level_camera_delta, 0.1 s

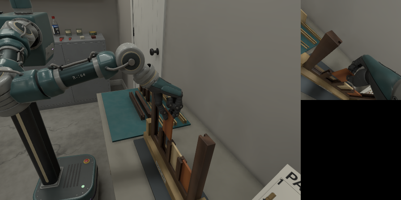R 61 327 463, 10 98 -16, 93 -4 35, 1, tips 15 39 125, 24 55 125, 6 55 126, -10 42 56, -22 42 51. Base. Camera 571, 1 51 86, 100 -1 0

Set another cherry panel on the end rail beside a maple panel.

R500505501500500500499t501515495i499493497m500493497r500500500l500500500 B500500500
